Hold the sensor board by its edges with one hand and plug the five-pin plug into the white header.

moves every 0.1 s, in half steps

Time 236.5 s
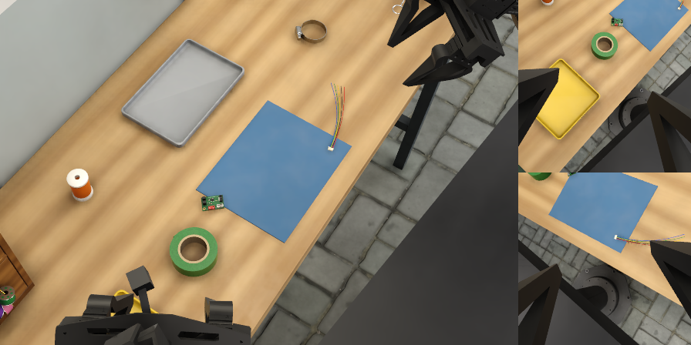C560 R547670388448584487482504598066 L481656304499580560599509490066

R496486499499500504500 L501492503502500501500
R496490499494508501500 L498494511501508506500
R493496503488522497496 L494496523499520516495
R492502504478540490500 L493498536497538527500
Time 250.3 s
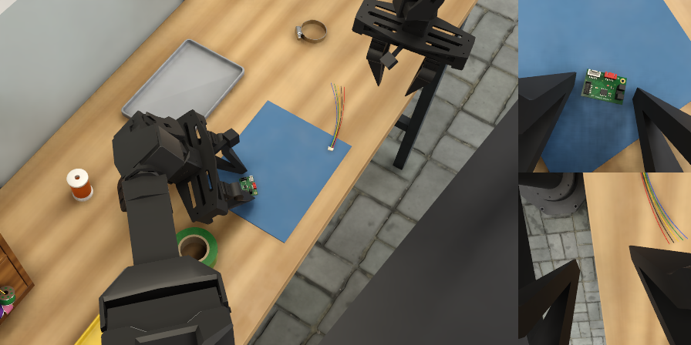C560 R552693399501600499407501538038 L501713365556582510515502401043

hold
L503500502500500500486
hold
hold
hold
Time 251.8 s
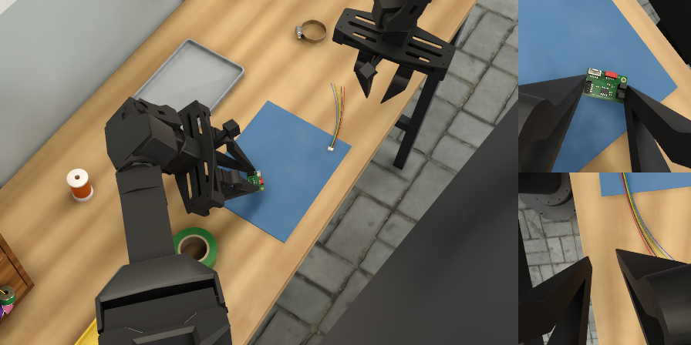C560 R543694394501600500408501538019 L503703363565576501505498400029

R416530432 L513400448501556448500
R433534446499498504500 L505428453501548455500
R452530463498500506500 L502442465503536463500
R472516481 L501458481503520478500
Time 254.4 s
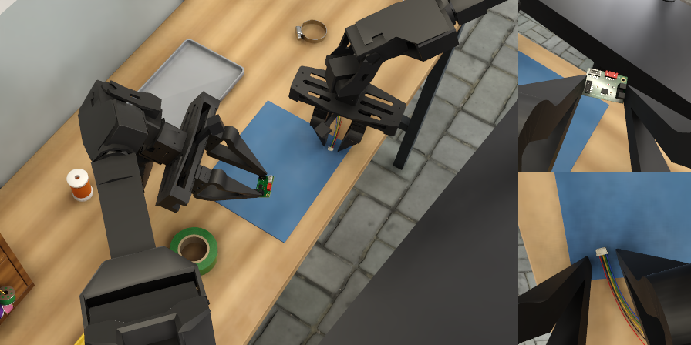C560 R532711387499600504406498534020 L505690353581553476472500404029

R499506497500500500489
hold
hold
hold
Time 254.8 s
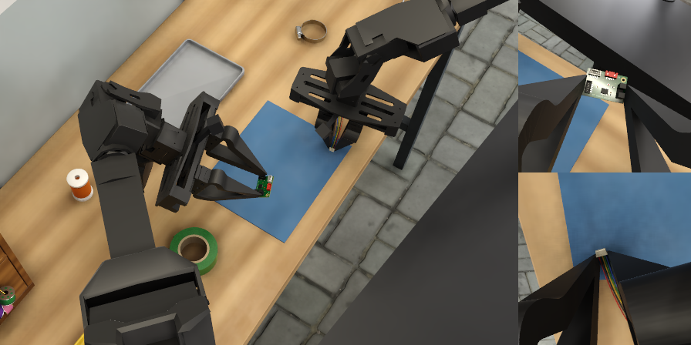C560 R532711386499600504406498534008 L505690353581553476472500404029

R497506501500500500495
hold
R497506501500500500497
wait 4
R491464499504494508500 L499484504
R485424497513486513500 L499482504
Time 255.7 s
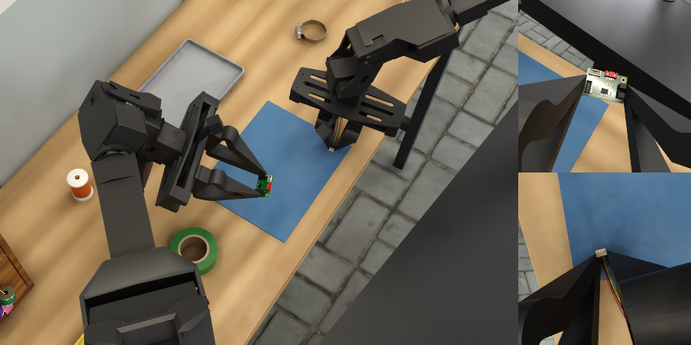C560 R532711387499600505406498533007 L505690353581553476472500404029

R486404500529470522500
R483390501540458529500
R481396497549448535500 L501482506
R482408495554444534500
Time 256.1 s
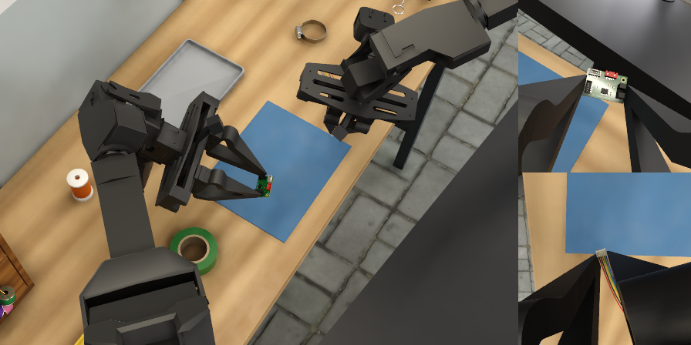C560 R530701387487597523402484513007 L505690353581553476472500404029

R479412491554444534500
R477412484553442535500
R473410475550440536500
R469410463549440535500
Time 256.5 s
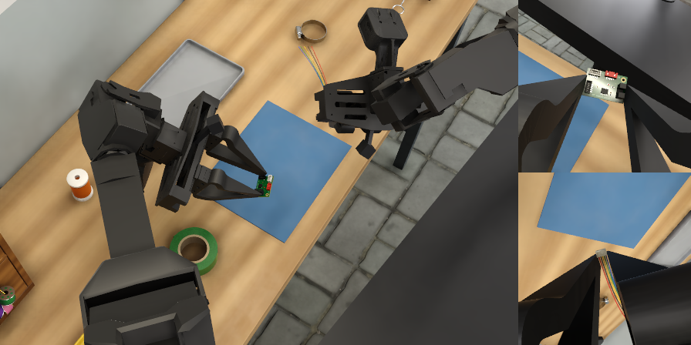C560 R527691385459580544409471470007 L505690353582553476472500404029

R468410455546438535500
R469410446546438535500
R472414433546436535500
R474420423545434533500
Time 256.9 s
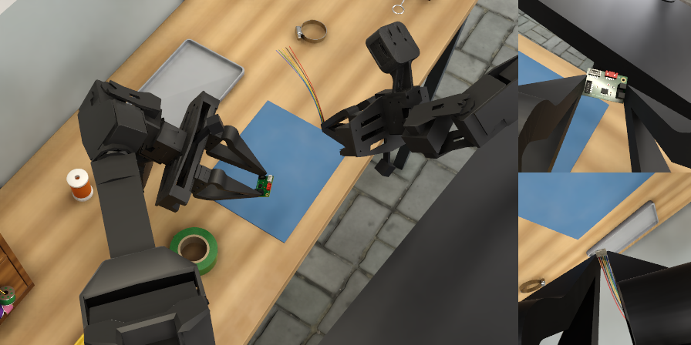C560 R523683376433559545431471434007 L505690353582553476472500404029

R478438411546432528500 L504482508506500502500
R476452402547432527500 L506482509
R466462396543434526500 L508482510
R454476395538438526500
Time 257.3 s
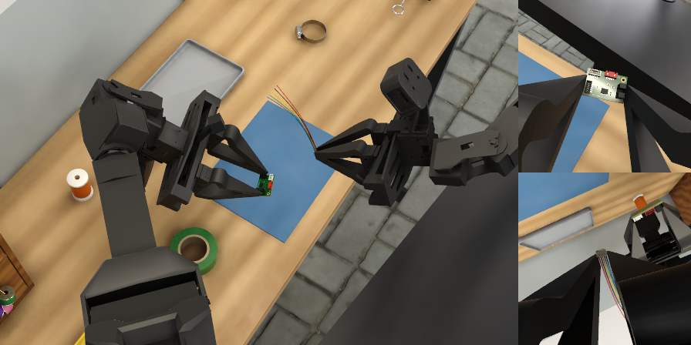C560 R518677361412539528463484408007 L505690353581553476472500404029

R448496427528454519500
R446502462516472513500
R457496488
hold
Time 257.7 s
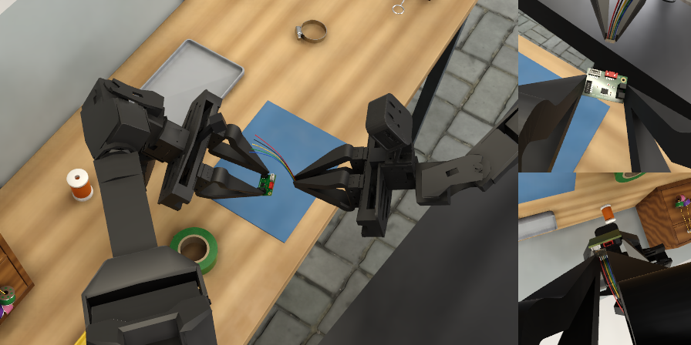C560 R512680355407533517479493402007 L506690353581553476472500404029

R482482502499500504500
R491480496
hold
hold
R491482496499500502500
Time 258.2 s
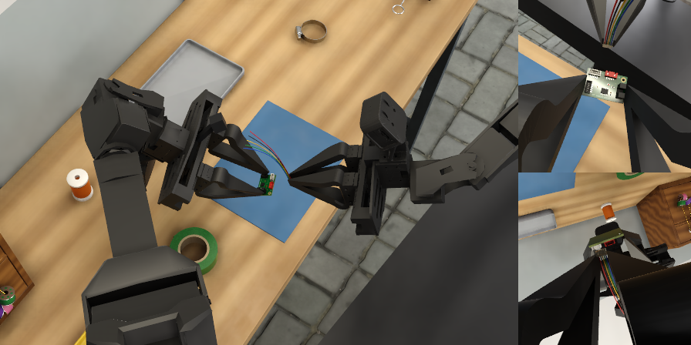C560 R511680355407533518479494402007 L506690353581553476472500404029

R487480498499500497500
R479478503502500494500
R473478508501500491500
R467480514501502488500
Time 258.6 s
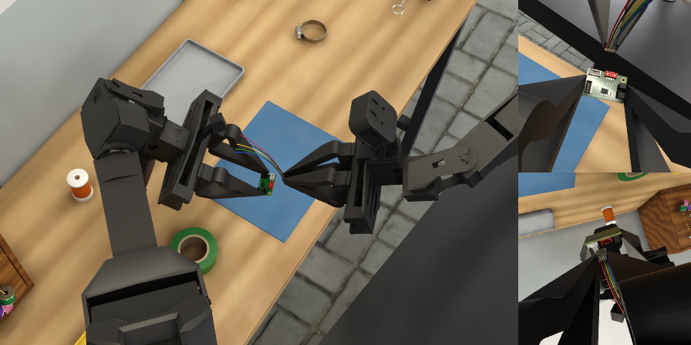C560 R509680355409536518480497402007 L506690353581553476472500404029

R467482514499502487500
R473482511499502490500
R480484508497502493500
hold
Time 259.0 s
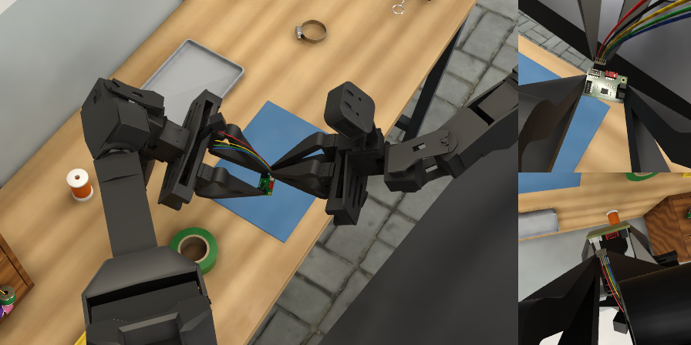C560 R505680358412544520478501402007 L506690353581553476472500404029

hold
hold
R492482502499502502500
R492486504500504500500
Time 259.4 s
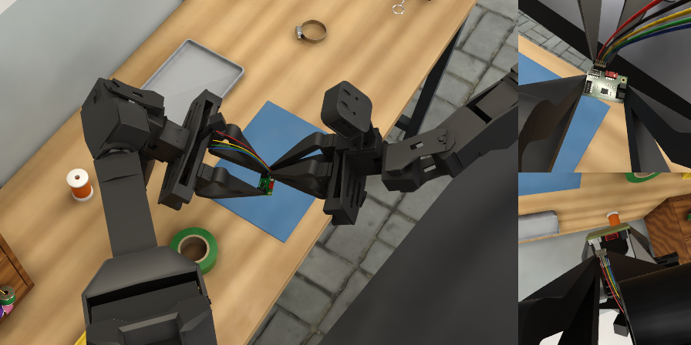C560 R505680358413545520478501402007 L506690353581553476472500404029

R493492507501502498500
R494498508
R496494507
hold
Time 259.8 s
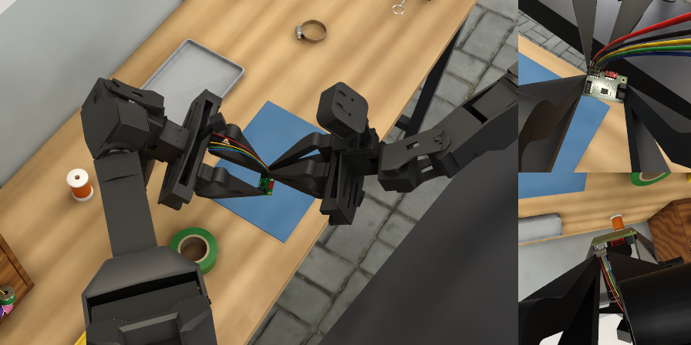C560 R505682358414546521477502403007 L506690353581553476472500404029

R496492502499500502500
R497490501
hold
L501482506
R499484502 L499478504507500500500
R500480500498500503500 L501472503
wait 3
R500482500496500502500
hold
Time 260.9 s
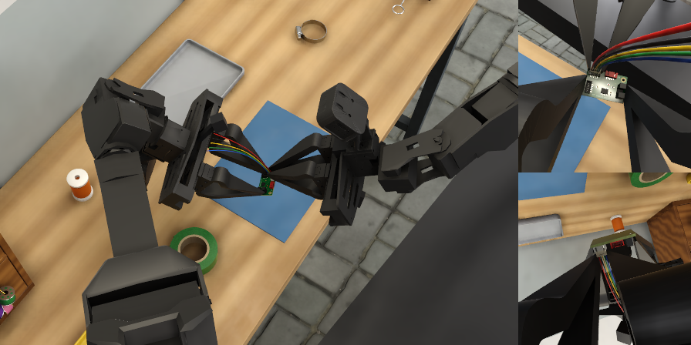C560 R505682358414546521477502403007 L506690353581553476472500404029

R500484500494500501500
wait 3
L499470504508500498500
R500478500498500503504 L501472503
R500474500 L502476504507500500500
hold
R498472499497500505500
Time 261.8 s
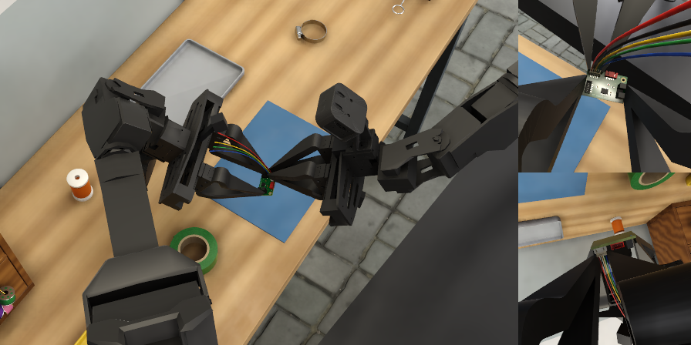C560 R505682358414547520478502403007 L506690353581554476472500404029

R503468499
R512462501
R520456499507496504500
R526446493525486502500
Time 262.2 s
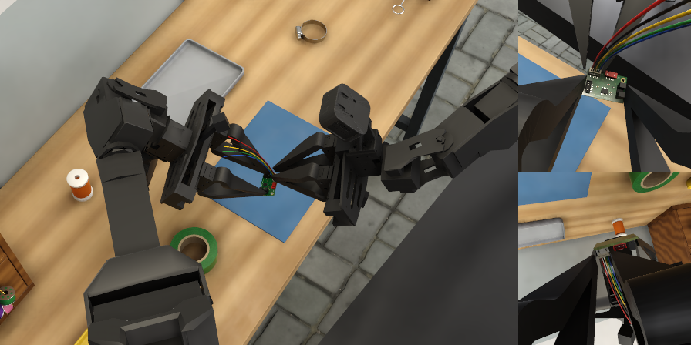C560 R506683358415548521478502403011 L506690353581553476471500404029

R524452492552474498506
R516470494572462493500
R512476496586456490500
R508462498589454492500
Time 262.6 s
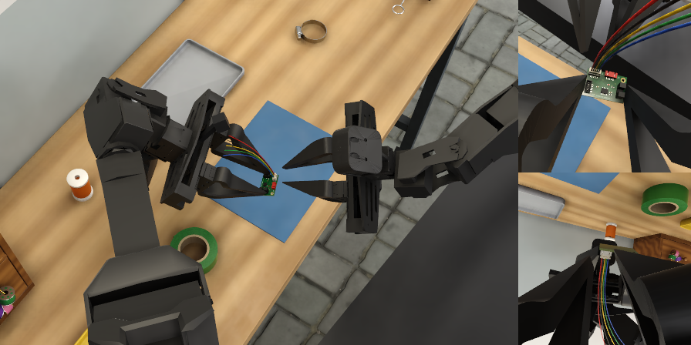C560 R509683358414545522502546411017 L506690353581553476471500404029

R507454497591452493500
R507452493588450494500
R507452490589450492500
R508458488589450492500
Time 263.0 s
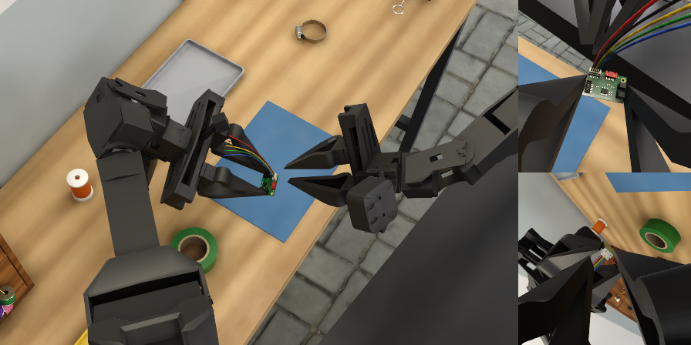C560 R510682357411542520529584453017 L506690353581553476471500404029

R499468490581456494500
R484480494564464497500
R474486499542476499500
R471492504
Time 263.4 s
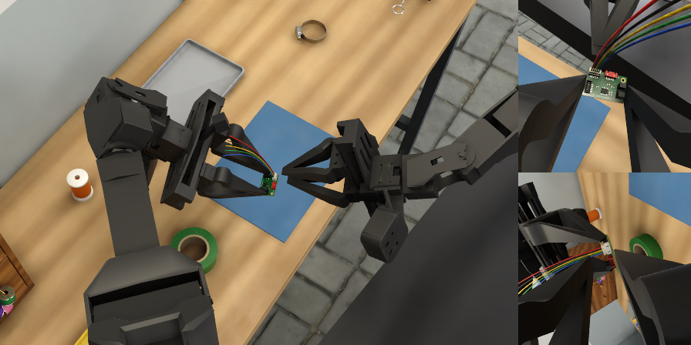C560 R509682356410540517539592493017 L506690353581553476471500404029

R474492507508496503500
hold
hold
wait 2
R493482496496498502500
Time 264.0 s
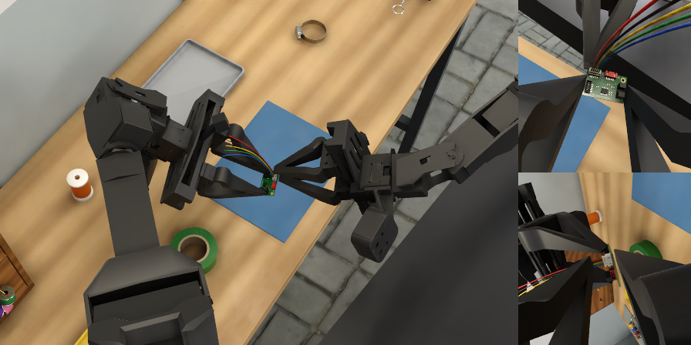C560 R507683357410539518539592496017 L506690353581553476471500404029

R496484495494498501495
R493484496493498503500
R492482497495498504500
hold
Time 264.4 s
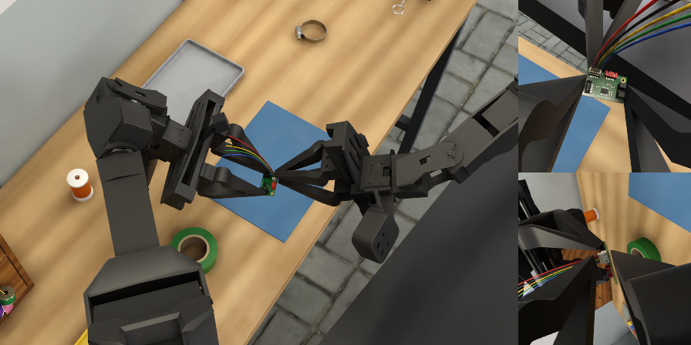C560 R507684357410540516540592495012 L506690353581553476471500404029

R493480500
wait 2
R494482501496500502500
R494484501494500501500
hold
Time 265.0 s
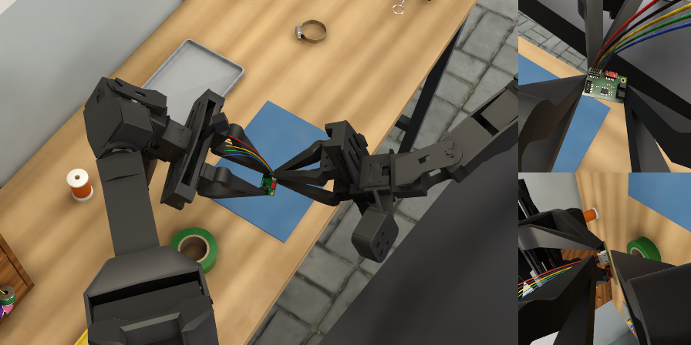C560 R507684357410541516540591495012 L506690353581553476471500404029

hold
R494480501495500504500
hold
hold
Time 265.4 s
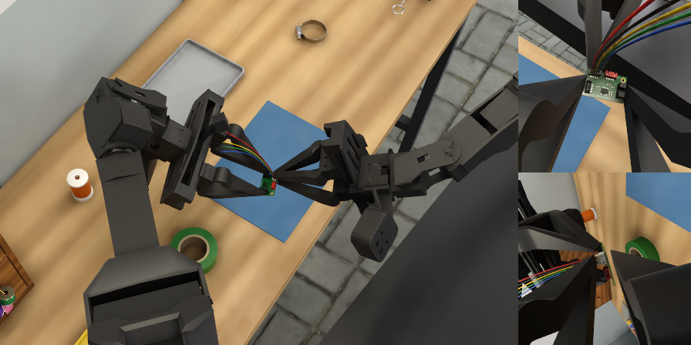C560 R507684357410541515541591494012 L506690353581553476472500404029

hold
hold
hold
R497476501497500505497
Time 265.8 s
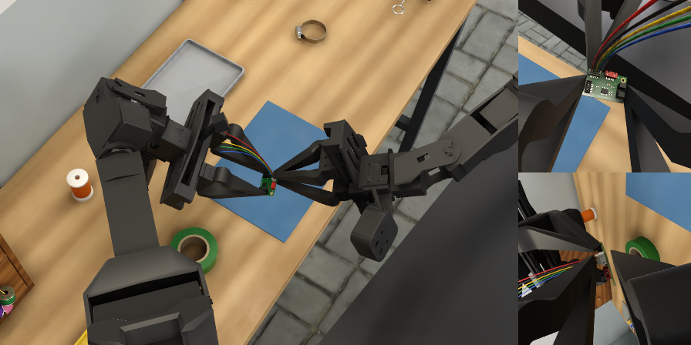C560 R507684357410541515541591493012 L506690353581553476472500404029

R500474500
R500474500497500505497
hold
hold
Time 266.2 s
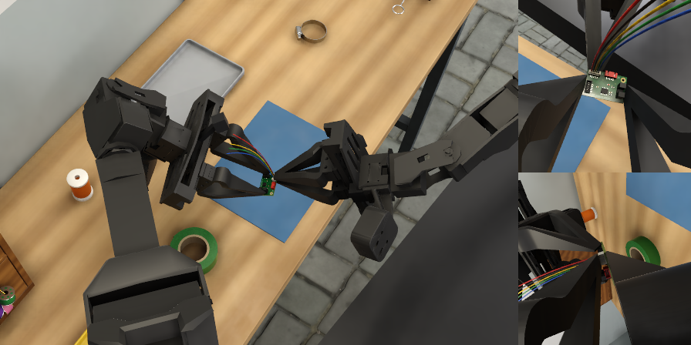C560 R507684357410541515541591493006 L506690353581553476472500404029

hold
hold
R500474500497500505510
R500474500497500505508
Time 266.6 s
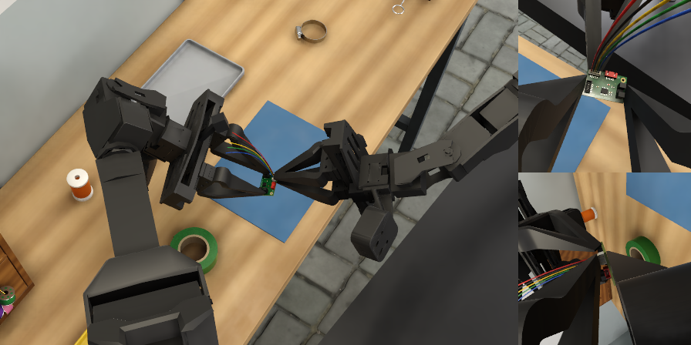C560 R507684357410541515541591493015 L506690353581553476472500404029

hold
hold
R503470499497500505506
R521460494
